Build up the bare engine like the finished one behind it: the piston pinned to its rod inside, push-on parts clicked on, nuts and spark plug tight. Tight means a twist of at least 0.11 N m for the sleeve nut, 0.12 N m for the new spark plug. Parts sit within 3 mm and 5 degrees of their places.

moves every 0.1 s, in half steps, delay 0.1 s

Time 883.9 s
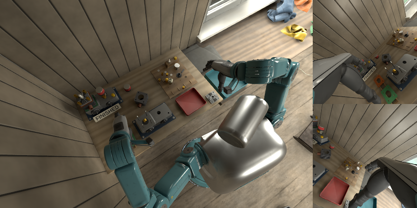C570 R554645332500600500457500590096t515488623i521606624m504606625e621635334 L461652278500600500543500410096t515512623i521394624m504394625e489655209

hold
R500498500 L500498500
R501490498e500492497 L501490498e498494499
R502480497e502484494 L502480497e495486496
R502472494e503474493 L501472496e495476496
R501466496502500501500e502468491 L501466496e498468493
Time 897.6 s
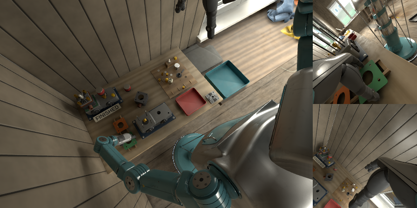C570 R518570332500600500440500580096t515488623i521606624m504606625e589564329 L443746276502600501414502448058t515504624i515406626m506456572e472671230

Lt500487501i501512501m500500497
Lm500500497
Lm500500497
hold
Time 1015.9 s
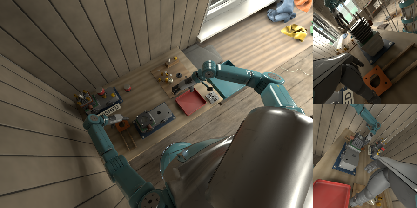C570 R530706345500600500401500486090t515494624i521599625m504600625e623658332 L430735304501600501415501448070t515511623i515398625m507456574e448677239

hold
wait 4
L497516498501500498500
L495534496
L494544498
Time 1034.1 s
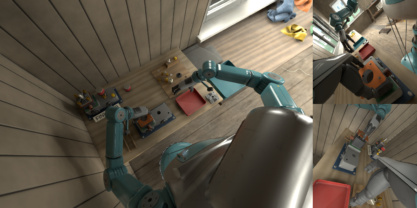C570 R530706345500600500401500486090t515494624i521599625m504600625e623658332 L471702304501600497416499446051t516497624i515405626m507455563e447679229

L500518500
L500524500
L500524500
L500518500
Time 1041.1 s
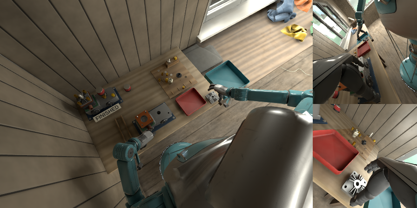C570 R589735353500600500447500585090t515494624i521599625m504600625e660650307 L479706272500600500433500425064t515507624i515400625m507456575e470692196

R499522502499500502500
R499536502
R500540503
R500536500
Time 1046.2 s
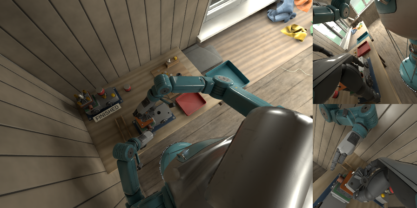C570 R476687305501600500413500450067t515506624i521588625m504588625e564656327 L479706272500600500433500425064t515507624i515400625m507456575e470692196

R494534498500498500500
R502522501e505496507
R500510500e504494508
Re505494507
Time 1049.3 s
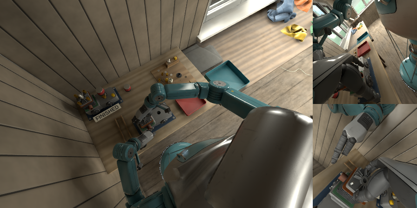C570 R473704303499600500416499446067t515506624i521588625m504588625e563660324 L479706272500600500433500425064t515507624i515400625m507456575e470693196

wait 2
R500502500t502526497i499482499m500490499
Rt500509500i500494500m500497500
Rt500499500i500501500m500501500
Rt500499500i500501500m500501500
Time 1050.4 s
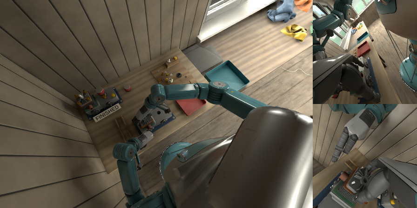C570 R473705303499600500416499446075t515502624i521592625m504593625e563661323 L479706272500600500433500425064t515507624i515400625m507456575e470693196

Ri500502500m500502500
R500498500t500501500m500499500
R500486500
R500472500
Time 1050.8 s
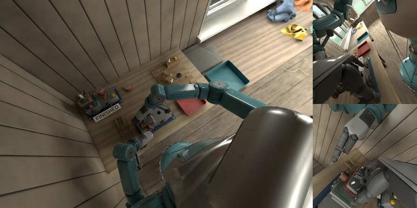C570 R473705303499600500416499446088t515495624i521598625m504598625e563661324 L479706272500600500433500425064t515507624i515400625m507456575e470693196

R500452500
R500438500
R500444500
R500462500
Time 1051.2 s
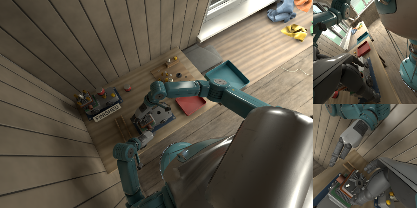C570 R473696303499600500416499446086t515496624i521598625m504598625e562657326 L479706272500600500433500425064t515507624i515400625m507456575e470693196

R500480500
R500488500
R500494500
hold
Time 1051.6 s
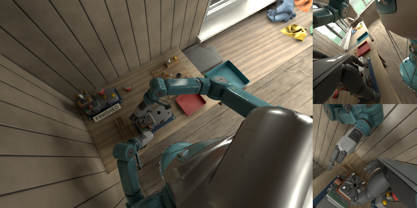C570 R473690303499600500416499446086t515496624i521598625m504598625e562655327 L479706272500600500433500425064t515507624i515400625m507456575e470693196

hold
hold
B500500506
B500500518
B500500530
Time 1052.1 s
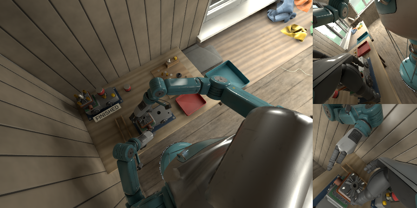C570 R472690303499600500416499445086t515496624i521598625m504598625e561654327 L479706272500600500434500425064t515507624i515400625m507456575e471693196

B500500541
B500499551
B500499560
B500500567
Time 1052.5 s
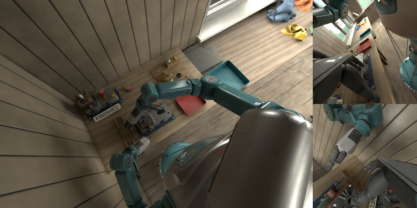C570 R464690293499600500423499436086t515496624i521598625m504598625e550655327 L474706263500600500443500418064t515507624i515400625m507456575e476693186

B500500572
B500499575
B500499576
B500500574
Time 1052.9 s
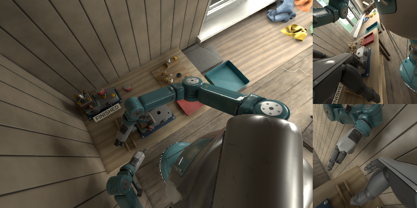C570 R453690272499600500439499421086t515496624i521598625m504598625e529654324 L470706245500600500463500407064t515507624i515400625m507456575e488693171

B500500571
B500500565
B500499558
B500499549
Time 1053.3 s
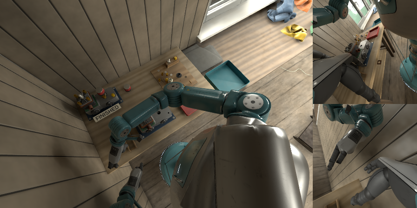C570 R447690250499600500458500409086t515496624i521598625m504598625e510654317 L469706227500600500484500401064t515507624i515400625m507456575e503693158

B500500538
B500500527
B500500515
hold
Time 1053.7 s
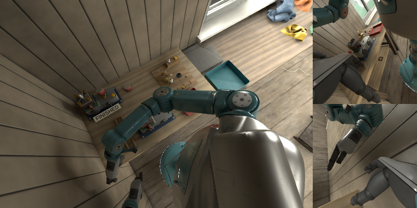C570 R446690237499600500469500405086t515496624i521598625m504598625e500654312 L470706217500600500496500400064t515507624i515400625m507456575e512693153

hold
hold
hold
hold
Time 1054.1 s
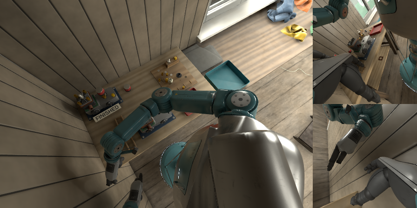C570 R446690236499600500470499405086t515496624i521598625m504598625e499655311 L470706217500600500497500400064t515507624i515400625m507456575e513693153

Rt500499500i500501500
Rt500497500i501504500m500502500
Rt501494499i502506499m501505500
Rt501493499i502506499m502508500
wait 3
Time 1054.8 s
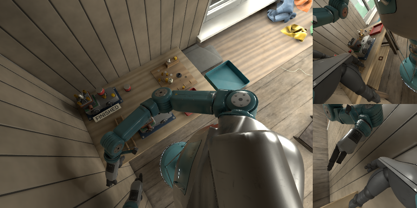C570 R446690236499600500470499405096t515488623i523605624m506605625e499655311 L470706216500600500497500400064t515507624i515400625m507456575e513693153

hold
R502482501t500502501i500495501m500498500
R504466508500502500500t500507501i500490501m500492500
R516464541500512500500t500511501i500486501m500488500
R532474579500524500500t500513501i501488500m500488500
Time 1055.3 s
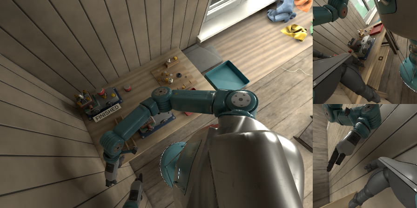C570 R446688237499600499470499405096t515489623i523602625m506605625e499653312 L470706216500600500497500400064t515507624i515400625m507456575e513693153

R543492609500532500500i501489500m500488500
R549510621500534500500t500505499i500489500m500488500
R551520625500536500500t499503498i500489500m500488500
R550522627500538500500t499508499i500489500m500488500
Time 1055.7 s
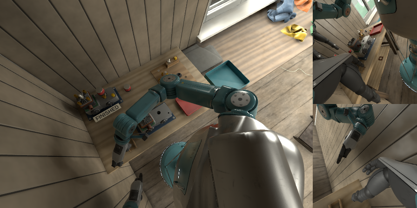C570 R454685257498600500451499413067t516503625i524585626m506587625e510656332 L470706217500600500497500400064t515507624i515400625m507456575e513693153

R550522627500538500500t500511500i500494500m500488500
R550522627500536500500t500511500i500494500m500495500
R550522627500536500500t500511500m500495500
R551522625500538500500t500501500
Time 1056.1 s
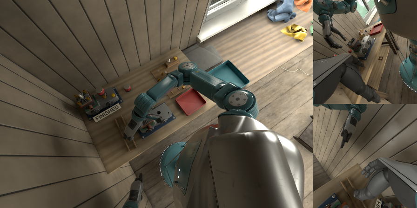C570 R465689284497600500429498430045t515513625i524574626m506574625e532658350 L470706217500600500497500400064t515507624i515400625m507456575e513693153

R551522625500538500500t501511498i499492498m500492498
R550522627500536500500t500503500i500499500m500499500e617450545
R550522627500536500500t500502500i500500499
R550520627500538500500t500500501i500504501
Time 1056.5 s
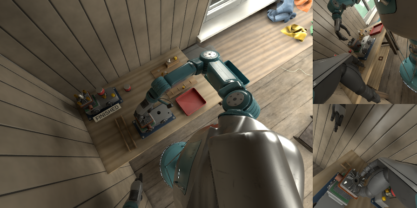C570 R475693310497600500413497451030t515522624i523568625m506568624e558652362 L470706216500600500497500400064t515507624i515400625m507456575e513693153

R550520627500538500500
R550520627500538500500t500501500
R551522628500538500500
R550522627500538500500
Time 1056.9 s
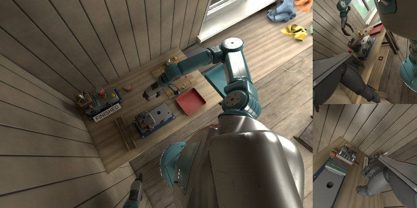C570 R486698337496600500403497477034t515522625i523572626m506571625e578638365 L470706216500600500497500400064t515507624i515400625m507456575e513693153

R550522627502536501500
R551522625502536501500
R551520625500538500500
R550520627500538500500
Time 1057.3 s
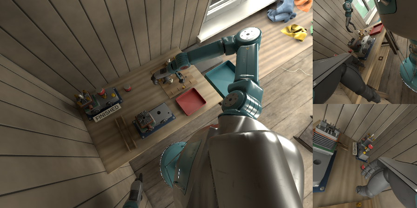C570 R497702363496600501400496504034t515522624i523572626m506571625e588625364 L470706216500600500497500400064t515507624i515400625m507456575e513693153

R550522627500538500500
R550522627500538500500
R551520628502538501500
R551520628502536501500
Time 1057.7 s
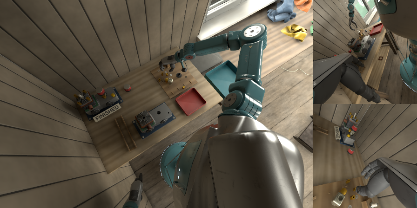C570 R507707390496600501405496531034t515522624i523572626m506571625e590621364 L470706216500600500497500400064t515507624i515400625m507456575e513693153

R551522628500536500500
R550524627500538500500
R546532616502534501500
R539540598503530500500
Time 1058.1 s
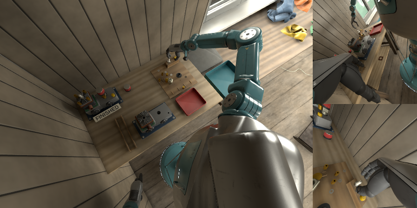C570 R518711416496600502417495555034t515522624i523572626m506571625e588626364 L470706216500600500497500400064t515507624i515400625m507456575e513693153

R525546561501518498500
R510546526501508498500
R501536506
R499520502
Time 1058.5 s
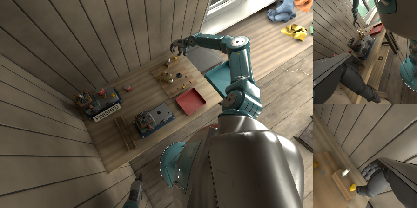C570 R524720430496600503426495567034t515522624i523572626m506571625e583638364 L470706217500600500497500400064t515507624i515400625m507456575e513693153

R500508500500500500500
hold
hold
R498500499
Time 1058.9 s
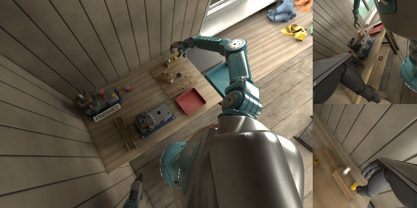C570 R524722430496600504426495567034t515522624i523572626m506571625e582640364 L470706216500600500497500400064t515507624i515400625m507456575e513693153

hold
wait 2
R503516500
R504534501
R503546500
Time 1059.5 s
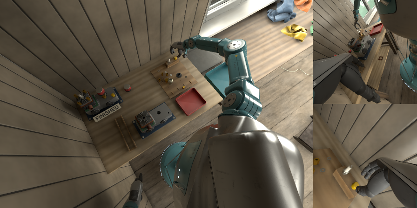C570 R524725430496600503426495567034t515522624i523572626m506571625e582641364 L470706216500600500497500400064t515507624i515400625m507456575e513693153

R503544500
R503532500
R500518500
hold
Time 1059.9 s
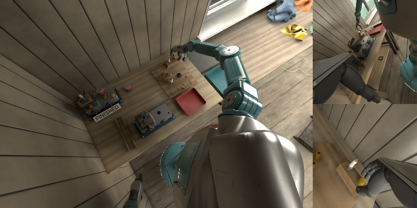C570 R525732430496600503426495567034t515522624i523572626m506571625e579648362 L470706217500600500497500400064t515507624i515400625m507456575e513693153

R500502500
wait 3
Rt500505500i500494500m500495500
hold
Rt500505500i500494500m500495500
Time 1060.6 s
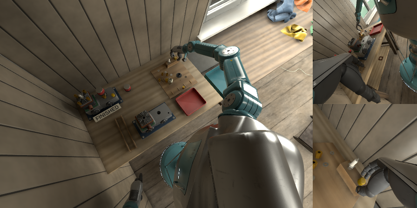C570 R524733430496600504426495567032t515523624i523571626m506570625e578649362 L470706216500600500497500400064t515507624i515400625m507456575e513693153

Rt500504500i500494500m500495500
Rt500504500i500494500m500495500
Rt500504500i500494500m500495500
Rt500504500i500493500m500495500
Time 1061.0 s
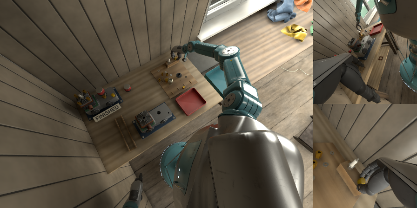C570 R524733430496600504426495567019t515529624i523563626m506563626e578649362 L470706216500600500497500400064t515507624i515400625m507456575e513693153

Rt499500500i500498500m500499500
Rt500508498i499495498m500496498
Rt501517494i498491496m500492496
Rt502520493i498490496m500490495
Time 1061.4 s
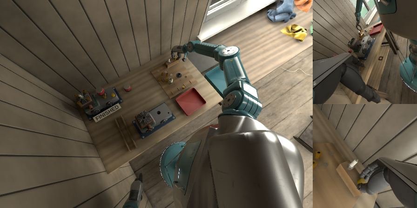C570 R524733430496600504426495567016t515530625i524560627m506561626e578649362 L470706216500600500497500400064t515507624i515400625m507456575e513693153

Rt502515495i499492497m500493497
R500492500e501486506
R500476500m499492497
R500452500
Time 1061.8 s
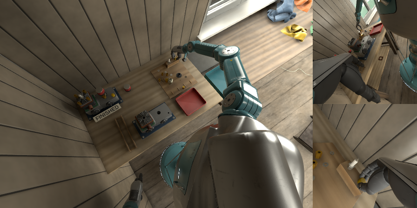C570 R524732430496600504426495567013t516532624i524559626m506561625e578648363 L470706217500600500497500400064t515507624i515400625m507456575e513693153

R500428497500498500500
R498418478500488500500
R491420447500474500500t501516495i498491497m500492496
R488440413500460500500
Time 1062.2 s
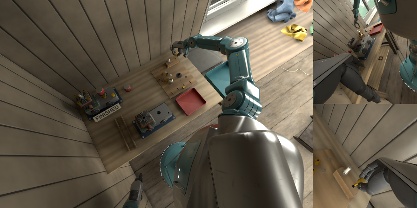C570 R524719429496600504424495564013t516532624i524559625m506560625e584636365 L470706217500600500497500400064t515507624i515400625m507456575e513693153

R485462388498448499500t502518494m500491496
R482480375497440500500t502520493i498489496
R481486370497438500500t502521492m500490495
R480486369499438502500
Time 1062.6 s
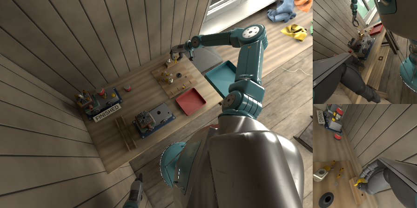C570 R521710407496600502406495535012t516532624i524559625m506560625e591620364 L470706216500600500497500400064t515507624i515400625m507456575e513693153

R480486369499436502500
R478486370497436500500
R478486370498436499500
R480486369500436500500
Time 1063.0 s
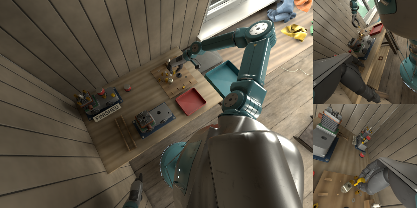C570 R517707380495600500401495491012t516532624i525559625m507560625e594615362 L470706216500600500497500400064t515507624i515400625m507456575e513693153

R480486369499436502500
R480486369497438500500
R480486371498438499500
R480486371498438499500
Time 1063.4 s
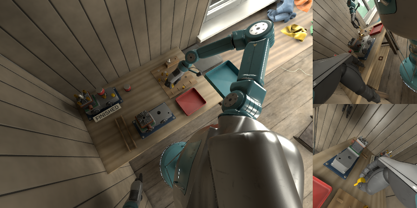C570 R514704353495600498414495448012t516532624i525559625m507560625e593616363 L470706216500600500497500400064t515507624i515400625m507456575e513693153

R480488371499438502500
R483504387499446502500
R487532410500458500500
R491548441498472499500
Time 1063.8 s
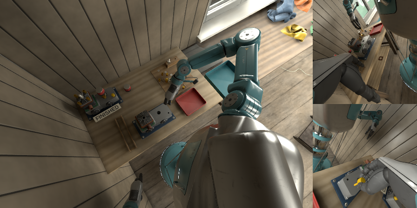C570 R510702327497600496444495417012t516532624i525559625m507560625e586628365 L470706216500600500497500400064t515507624i515400625m507456575e513693153

R497548472
R501536493500496500500
R500522500
R500510500
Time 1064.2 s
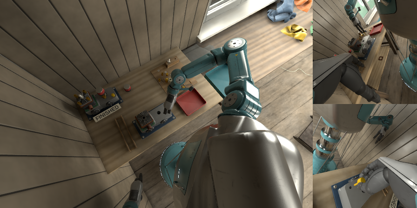C570 R509712319498600496455495411012t516532624i525559625m507560625e581640364 L470706217500600500497500400064t515507624i515400625m507456575e513693153

R499504502
hold
hold
hold
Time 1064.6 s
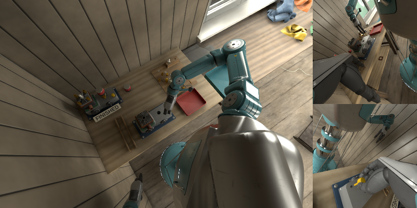C570 R509713319498600496455495411012t516532624i525559625m507560625e581640364 L470706216500600500497500400064t515507624i515400625m507456575e513693153

hold
R500500500
R500504500501500498500
R500506500502502497500
R500508500504502495500
R501508498502500494500
R500510500502500494500
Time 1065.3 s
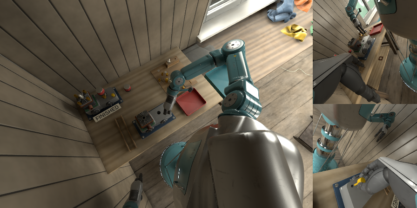C570 R509714319500600497454497411012t516532624i525559625m507560625e580641364 L470706216500600500497500400064t515507624i515400625m507456575e513693153

R500512500502500497500
R500512500
R500512500
R500510500
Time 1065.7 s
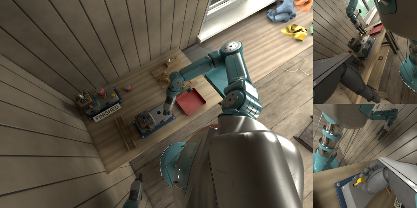C570 R509716319502600499454500411012t516532624i525559625m507560625e579643364 L470706216500600500497500400064t515507624i515400625m507456575e513693153

R500512500
R500512500
R500510500
R500510500
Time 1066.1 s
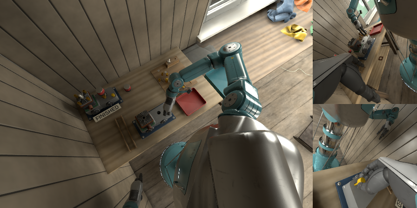C570 R509719319502600499454500411012t516532624i525559625m507560625e579645364 L470706216500600500497500400064t515507624i515400625m507456575e513693153

R500512500
R500512500t503521492i497488495
R500510500
R500510500
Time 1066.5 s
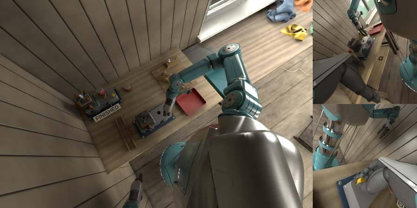C570 R509721319502600499454500411012t516532624i524559625m507560625e578646363 L470706216500600500497500400064t515507624i515400625m507456575e513693153

R500512500t502514495i498491497m499493497
R500512500i498492497
R500512500
R500512500
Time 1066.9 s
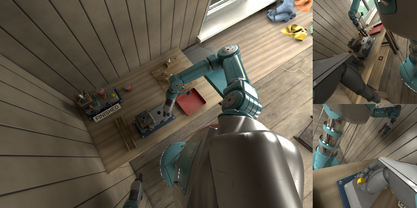C570 R509723319502600499455500411013t516532624i524559625m506560625e578647363 L470706216500600500497500400064t515507624i515400625m507456575e513693153

R500510500
R500510500
R500508500
R500506500
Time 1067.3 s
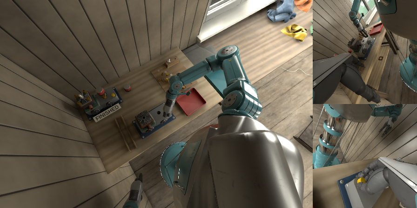C570 R509726319502600499454500411013t517532624i524560625m506560625e578648362 L470706216500600500497500400064t515507624i515400625m507456575e513693153

R500506500t500517495i498490497m500493497
R500500500t500520493i498489496m500492497
Rt500521493i498488496m500491497
Rm500491496
